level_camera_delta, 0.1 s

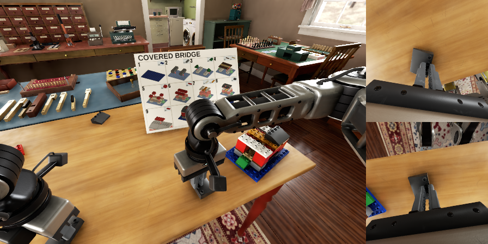R 39 375 220, 0 100 0, -88 0 -47, 9. L -249 376 108, 0 100 0, 97 0 -23, 9. Base. Camera 409, 0 62 79, 100 0 0

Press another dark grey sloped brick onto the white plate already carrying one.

R500500500500500500491 L501500500500500500491 B490501444
